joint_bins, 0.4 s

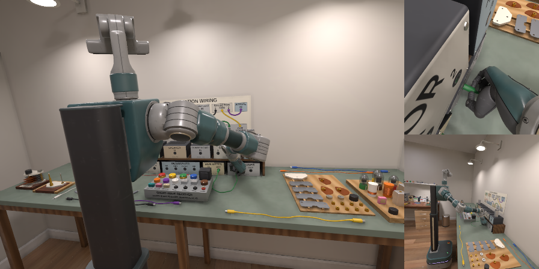R joints 54 44 -70 73 43 -67 134, 655 -288 28, 40 38 -84, 5 -92 -39, 1, tips 18 36 105, 18 59 108, 6 46 62, -10 44 56, -22 42 50. Torso joints 773. Base. Camera -475 -348 529, 95 22 -21, 21 -98 -6

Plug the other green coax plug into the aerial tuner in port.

125 132 128 132 127 129 129 12 125 111 138 124 146 140 128 128 128 128 128 128 128 128 128 128 128 128 129
